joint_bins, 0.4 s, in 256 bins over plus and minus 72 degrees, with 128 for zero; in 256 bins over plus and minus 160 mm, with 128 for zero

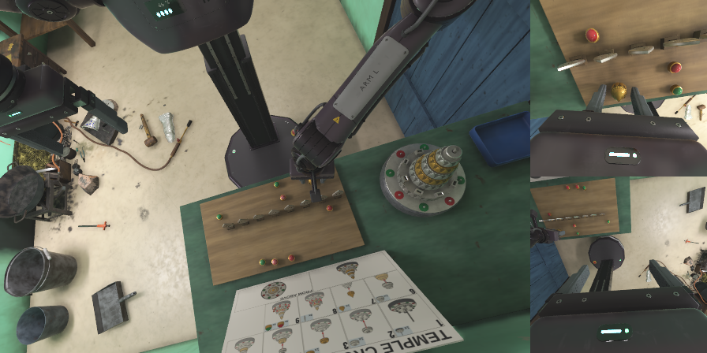R joints 159 45 -125 125 -81 46 159, 364 -200 456, 0 0 -100, 0 -100 0, 110. L joints 73 36 -111 96 -61 -16 -47, 411 155 31, 0 0 -100, -26 -97 0, 45. Torso joints 871. Base. Camera 640 101 778, -35 -10 -93, 23 95 -19

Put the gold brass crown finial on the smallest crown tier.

128 128 128 128 128 128 128 255 128 127 128 127 128 128 128 12 128 128 128 128
